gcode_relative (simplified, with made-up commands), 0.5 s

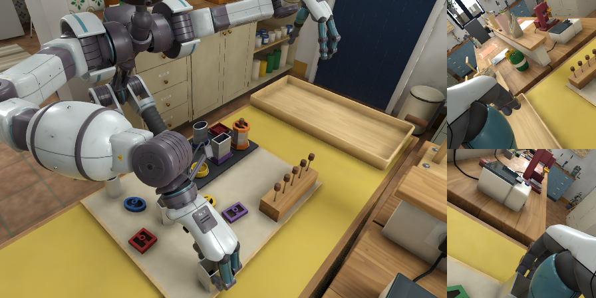R 969 -315 80, 0 0 -100, 100 2 0, 38, tips 21 27 153, 30 86 154, 6 85 155. L 674 323 295, 0 0 -100, -100 4 0, 119, tips 21 14 152, 30 -130 154, 6 -130 154. Camera 1202 -523 651, -56 52 -64, 66 75 4

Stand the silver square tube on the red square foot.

T1 G91 G1 X-2.9 Y2.7 Z27.2 A0.0 B0.1 C2.5 S20.2
T1 M100 (thumb) 3.9 35.0 -11.0
T1 M100 (index) -0.8 -21.1 -6.7
T1 M100 (middle) -0.1 -10.0 -4.0
